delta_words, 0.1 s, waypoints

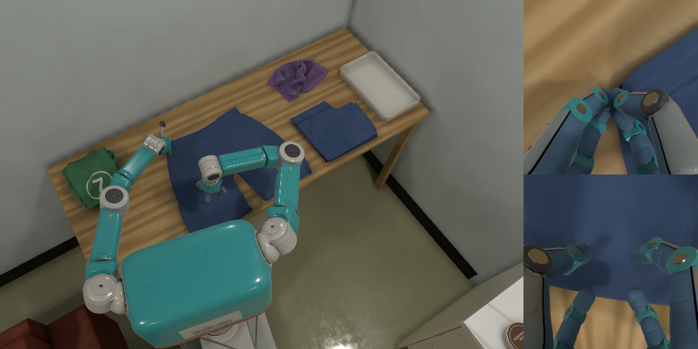R -194 1449 701, -9 99 7, -24 5 -97, 44, tips 0 -29 123, 29 0 123, 0 28 123, -29 0 123. L -417 1542 970, -1 84 55, 79 -33 51, 0, tips 0 6 122, 3 0 125, 0 -6 125, -10 0 119. Base. Camera 2351, 0 88 47, 100 0 0

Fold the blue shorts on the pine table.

R left 11 down 6 near 25 tipaway 1 open 1t500500500i500500500m500500500r499500500 L right 0 tipaway 0t500470472i456500447m500543446r535500465 B500500500
